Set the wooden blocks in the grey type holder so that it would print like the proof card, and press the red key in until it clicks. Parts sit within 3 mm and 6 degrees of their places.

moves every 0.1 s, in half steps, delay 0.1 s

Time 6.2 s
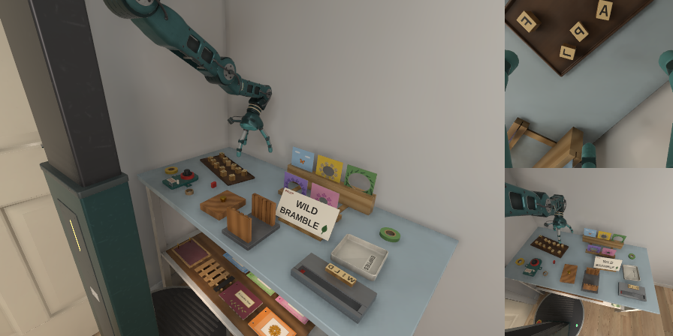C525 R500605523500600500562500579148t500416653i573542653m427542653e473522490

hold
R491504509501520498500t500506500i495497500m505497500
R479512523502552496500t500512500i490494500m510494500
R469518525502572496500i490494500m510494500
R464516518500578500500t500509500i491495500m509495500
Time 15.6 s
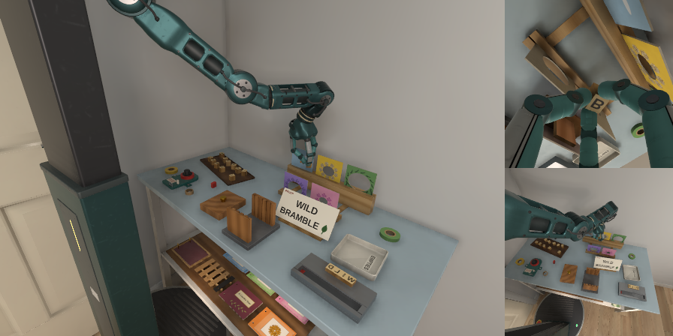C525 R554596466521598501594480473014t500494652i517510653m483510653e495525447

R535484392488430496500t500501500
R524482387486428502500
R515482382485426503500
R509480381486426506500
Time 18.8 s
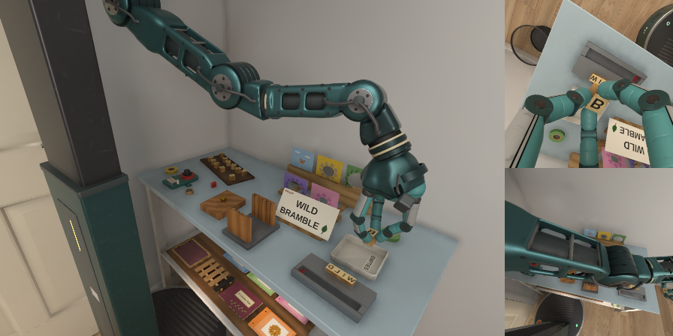C525 R560583347500600500431500572014t500494652i517510653m483510653e491525395

R500542500e502538501
R499540502e500540500
R499536502e500540500
R500536500e500538500
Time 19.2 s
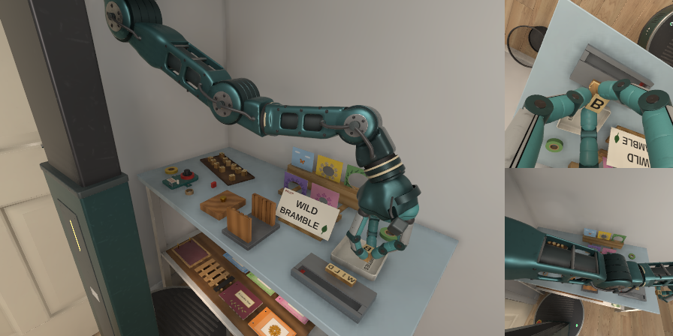C525 R560592347500600500431500572014t500494652i517510653m483510653e491533395

R500538500m506497497e503538499
R500538500i494497497m506497497e500538500
R500534500i494497497m506497497e500538500
R500538500i494497498m506498498e500538500
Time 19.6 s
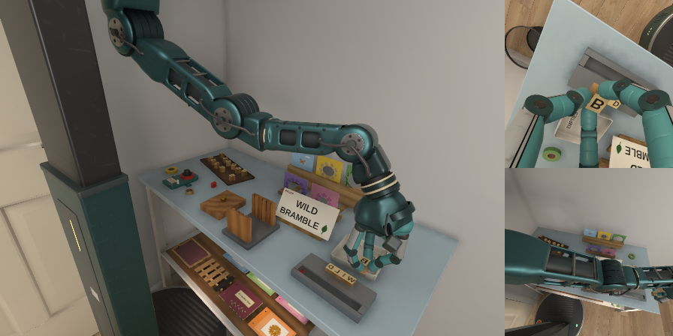C525 R560600347500600500431500572014t500494652i517510653m483510653e491541395

R499538502i494497498m506498498e500540500
R500538500i494497498m506498498e500538500
R500536500e500538500
R500536500e500538500
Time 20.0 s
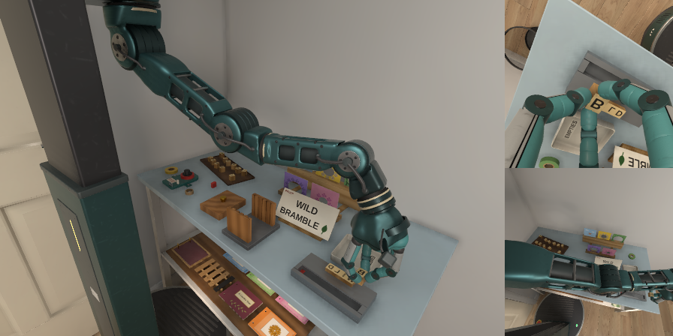C525 R560608347500600500431500572014t500494652i517510653m483510653e491549395

R500538500e500540500
R500540500e500540500
R500538500i494497497e500540500
R500528500i494497497e500542500
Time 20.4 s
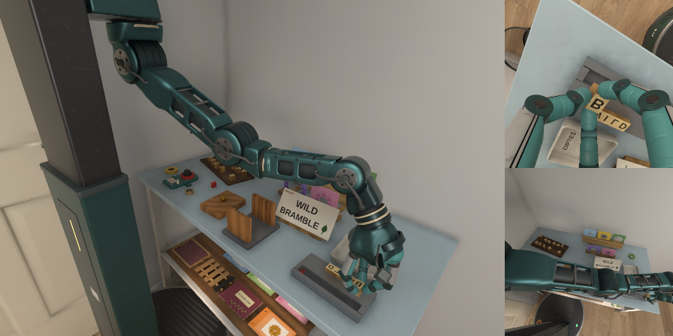C525 R560616347500600500431500572014t500494652i517510653m483510653e491557395

R500516500i494497498e500530500
Ri494498498m506497498
Ri494498498m506497498
hold
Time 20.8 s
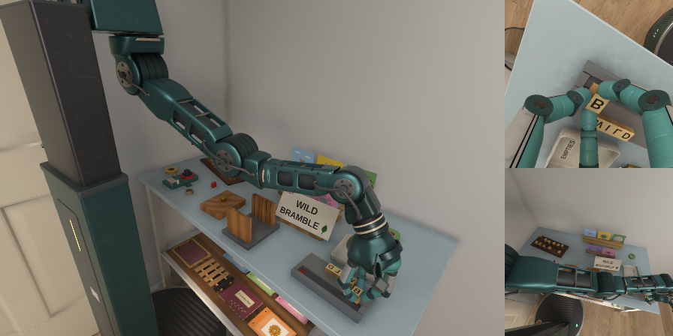C525 R560619347501600500431500572014t500494652i517510653m483510653e491561395

R497502501i494497497m506497497
Ri494497497m506497497
R500504500500502500500i494498497m506497497
R504510502499508502500i494498498m506498498
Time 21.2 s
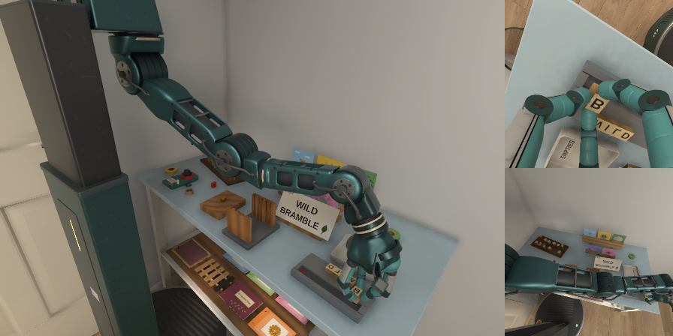C525 R560619347501600500431500572014t500494652i517510653m483510653e491561395

R504516504499512502500i494498498m506498498
R503518504i494498498m506498498
R502520501m506498498
R500518500m506498498
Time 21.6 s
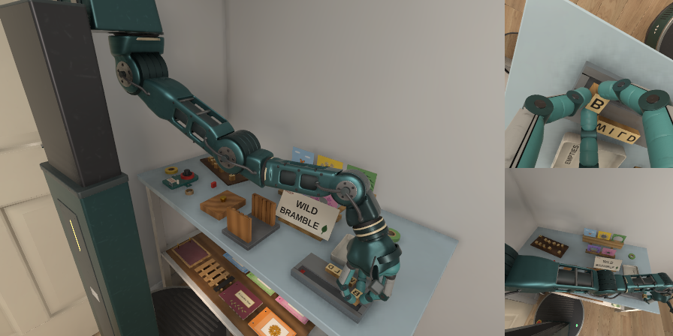C525 R560623347500600500435500576014t500494652i517510653m483510653e493559395

R500516500m506498498
R500516500
R503514499i494498498
R501512498i494498498
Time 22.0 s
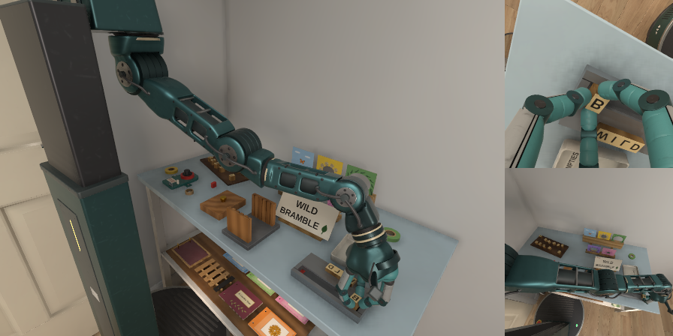C525 R560626347500600500435500576014t500494652i517510653m483510653e494557395

R502508496i494498498
R502504496i494498498
Ri494498498
Ri494498498m506498498
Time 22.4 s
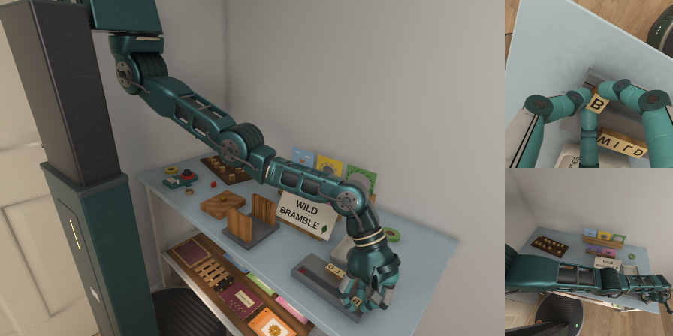C525 R561627347500600500435500576014t500494652i517510653m483510653e495554394

Ri494498498
Ri494498498
Ri494498498m506498498
Ri496499499m504499499
Rt500501500i499500500m501500500
Rt500499500i501500500m499500500
Rt500498500i502501500m498501500
Rt500497500i502501500m498501500
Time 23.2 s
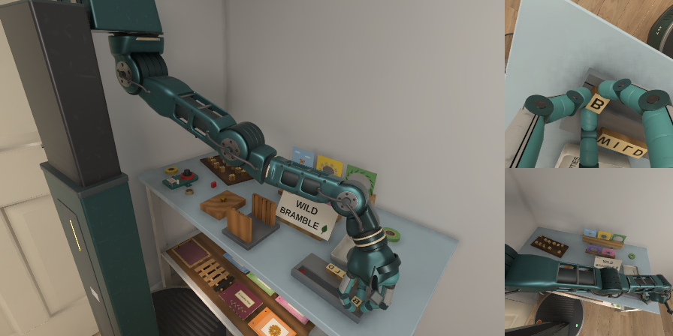C525 R561627347500600500435500576016t500493652i518511653m482511653e495554394

Rt500497500i503502500m497502500
Rt500489500i507504500m493504500
Rt500486500i508505500m492505500
Ri508505500m492505500
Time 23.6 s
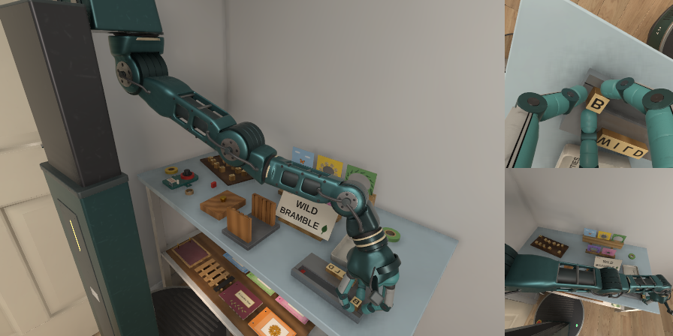C525 R561627347500600499435500576029t500484652i523513652m477513652e495554394

Ri506504500m494504500
R500492500
R502470501i502501500
R508452515502500501500i497498500m501499500
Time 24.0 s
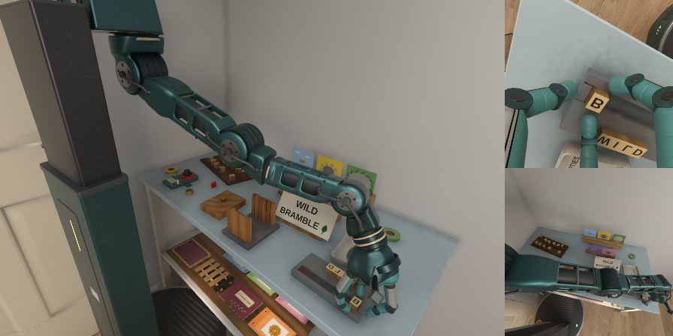C525 R561625347500600500435500576042t500478652i528516652m472516652e494556394

R520450553502496505500i494497500m505497500
R534454587503492508500i493496500m506496500
R541460606502490510500i494497500m506496500
R540462612502490510500m505497500
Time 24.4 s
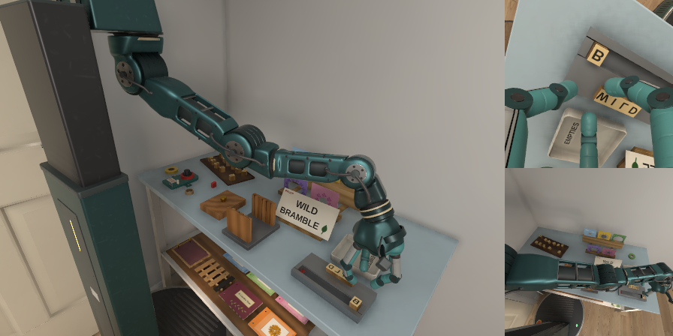C525 R567615362495600501432496573033t500478652i522513652m477513652e498557402

R535464616502490510500
R531464616503490508500i499499500
R524464620503488508500
R520466624501488507500
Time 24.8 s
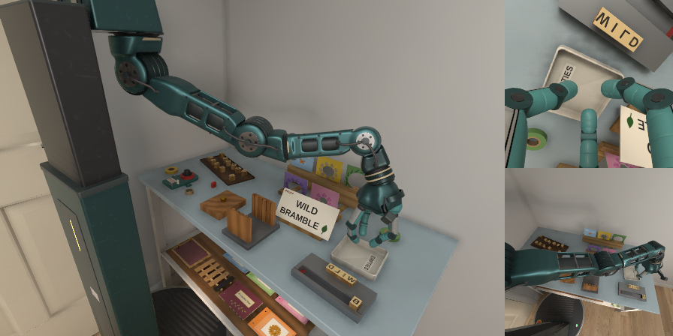C525 R574607390488599501426490566029t500478652i520512652m480511652e503555415

R515468626499490506500
R507470627499490506500
R498472627499488506500
R489476627497488505500
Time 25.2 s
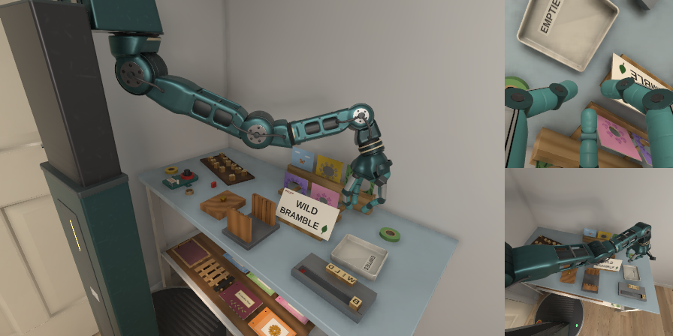C525 R575601417484599499421488560029t500478652i520512652m480511652e505555429

R482480628496488504500
R473486628496490503500
R463490627496490500500
R451496623495488497500
